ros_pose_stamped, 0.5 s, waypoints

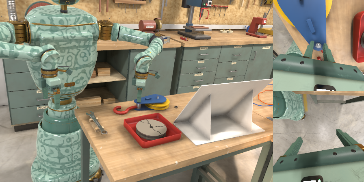R 410 -167 109, 0 0 -100, 99 16 0, 110. L 453 279 61, 0 0 -100, 81 -59 0, 29. Base. Camera 1438 -412 622, -76 52 -40, 53 84 8
right_pose: {position: {x: 0.4097, y: -0.1667, z: 0.1092}, orientation: {x: 0.649, y: 0.761, z: 0.000, w: 0.001}}
right_gripper: {position: 0.1100}
left_pose: {position: {x: 0.4533, y: 0.2785, z: 0.0606}, orientation: {x: -0.890, y: -0.455, z: 0.002, w: 0.001}}
left_gripper: {position: 0.0292}
base: {forward: 0.0000, left: 0.0000, turn_left: 0.000}

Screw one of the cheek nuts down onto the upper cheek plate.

right_pose: {position: {x: 0.4098, y: -0.1667, z: 0.1090}, orientation: {x: 0.651, y: 0.759, z: 0.002, w: 0.001}}
left_pose: {position: {x: 0.4537, y: 0.2782, z: 0.0603}, orientation: {x: -0.916, y: -0.401, z: -0.001, w: -0.001}}
left_gripper: {position: 0.0002}
base: {forward: -0.0001, left: -0.0004, turn_left: 0.000}
